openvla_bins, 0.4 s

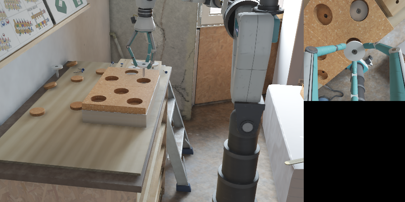R -34 -155 1567, -4 90 42, 99 -3 14, 50, tips 0 -30 199, 27 16 199, -28 16 199. Base. Camera 690, 1 -90 -43

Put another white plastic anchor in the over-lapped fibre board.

128 130 127 127 130 129 52 128 128 128 128 128 128 128 128 128 128 128 128
